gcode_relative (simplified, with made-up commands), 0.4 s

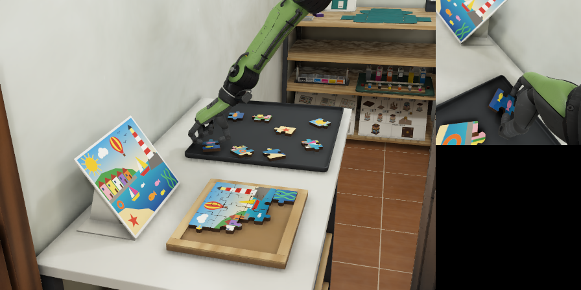R 75 -722 15, -2 2 -100, 46 -89 -2, 27, tips 16 18 107, 16 76 108, 7 44 65, -10 41 57. Base. Camera 1339 -157 623, -84 -36 -40, -38 92 -3

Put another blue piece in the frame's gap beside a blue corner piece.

G91 G1 X39.8 Y3.8 Z26.5 A2.3 B1.5 C7.5 S12.2
M100 (thumb) 0.9 0.2 -0.6
M100 (middle) 0.0 1.0 -0.6
M100 (ring) 0.0 1.2 -1.4
